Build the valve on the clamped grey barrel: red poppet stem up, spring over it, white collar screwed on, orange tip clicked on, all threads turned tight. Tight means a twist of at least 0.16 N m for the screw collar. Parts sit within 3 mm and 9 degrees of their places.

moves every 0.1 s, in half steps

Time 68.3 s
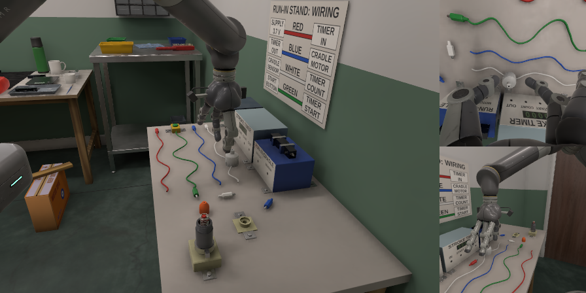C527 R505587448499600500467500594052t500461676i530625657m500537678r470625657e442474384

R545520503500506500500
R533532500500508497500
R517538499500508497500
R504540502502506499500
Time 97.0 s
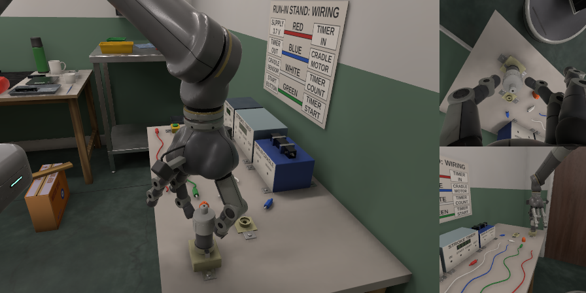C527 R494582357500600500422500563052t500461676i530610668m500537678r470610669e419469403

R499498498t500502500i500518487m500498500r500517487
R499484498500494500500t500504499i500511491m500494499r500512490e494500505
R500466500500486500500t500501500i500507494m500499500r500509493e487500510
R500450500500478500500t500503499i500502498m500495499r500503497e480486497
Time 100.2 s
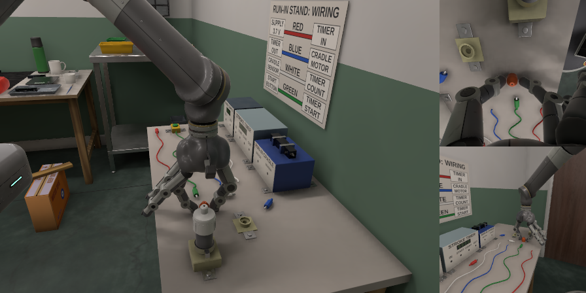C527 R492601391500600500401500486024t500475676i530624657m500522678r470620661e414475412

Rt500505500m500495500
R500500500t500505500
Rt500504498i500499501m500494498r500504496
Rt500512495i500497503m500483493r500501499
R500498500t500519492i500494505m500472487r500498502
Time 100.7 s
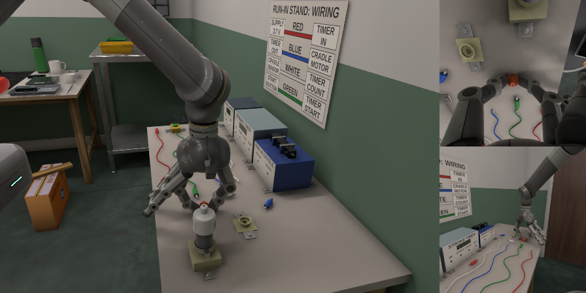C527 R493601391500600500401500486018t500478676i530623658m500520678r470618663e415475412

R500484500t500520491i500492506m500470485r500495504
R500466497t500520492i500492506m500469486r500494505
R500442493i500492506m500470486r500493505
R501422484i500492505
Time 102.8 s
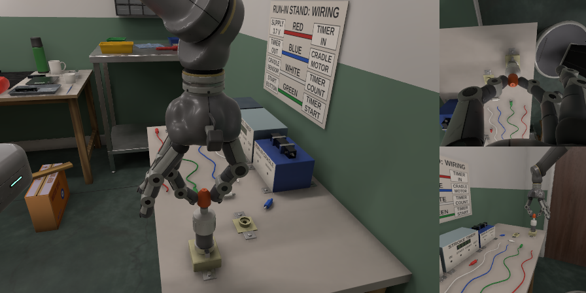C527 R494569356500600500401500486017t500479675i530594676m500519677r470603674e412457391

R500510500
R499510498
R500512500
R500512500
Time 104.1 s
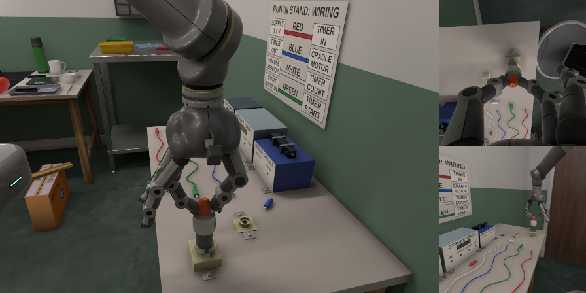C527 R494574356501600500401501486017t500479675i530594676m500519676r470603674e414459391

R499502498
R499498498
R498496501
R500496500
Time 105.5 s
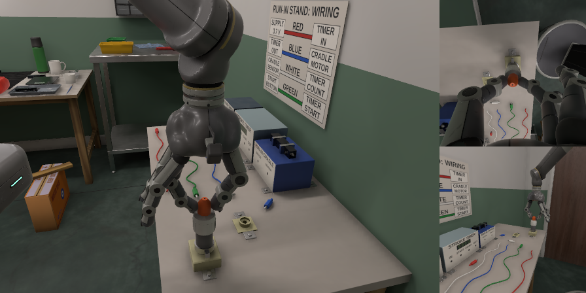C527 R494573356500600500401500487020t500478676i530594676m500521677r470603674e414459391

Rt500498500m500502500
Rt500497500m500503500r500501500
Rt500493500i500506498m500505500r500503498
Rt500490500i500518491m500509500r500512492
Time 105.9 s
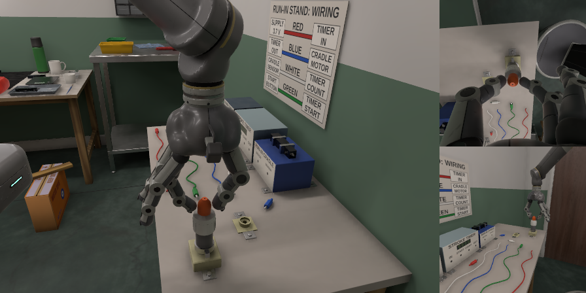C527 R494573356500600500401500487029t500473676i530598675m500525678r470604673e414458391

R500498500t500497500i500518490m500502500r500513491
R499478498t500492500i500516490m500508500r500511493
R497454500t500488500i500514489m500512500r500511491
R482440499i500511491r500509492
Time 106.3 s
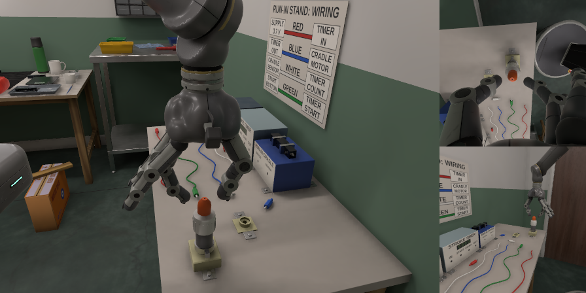C527 R494566356500600500401500487050t500463676i530618662m500536678r470617664e411457389

R463440498i500508494r500509492
R455450497r500508493
R452460497r500505496e442470464
R452466497r500505496e442470454
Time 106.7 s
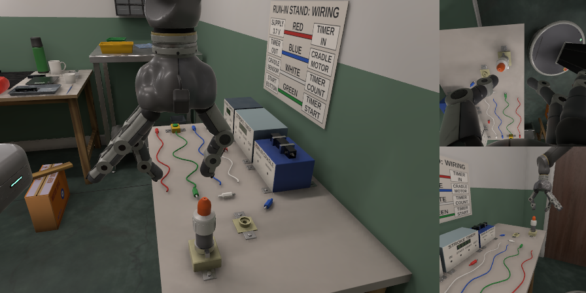C527 R484556356501600500401501487059t500458676i530625657m500540678r470623659e397449382

R455472497500500503500e447476460
R460476498e457488477
R474482499i500500499e473494491
hold
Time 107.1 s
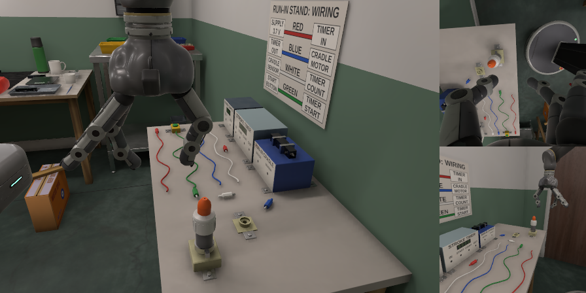C527 R477551355500600500401501487059t500458676i530623659m500540678r470623658e387446376

Ri500502498
Ri500503497
Ri500503497
Ri500505496
Ri500503497
hold
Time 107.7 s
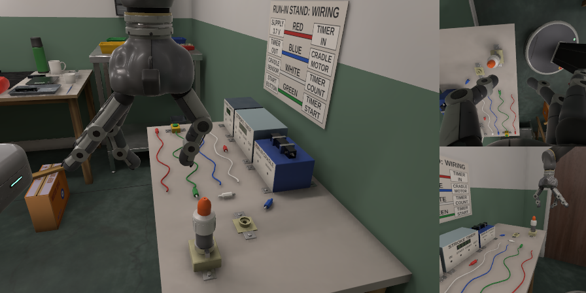C527 R477551355500600500401500487059t500458676i530621660m500540678r470623658e387445376

Ri500504496
hold
Ri500505496
Ri500505496
hold
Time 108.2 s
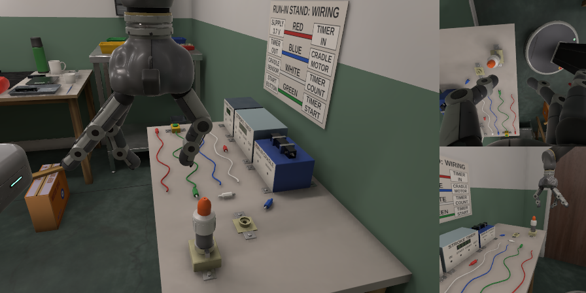C527 R477551355500600500401500487059t500458676i530623658m500540678r470623658e387445376

hold
hold
hold
hold
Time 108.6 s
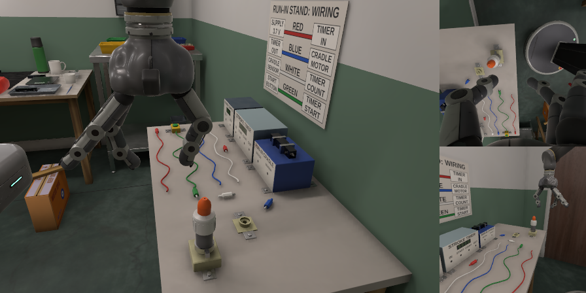C527 R477551355500600500401500487059t500458676i530623658m500540678r470623658e387445376

done
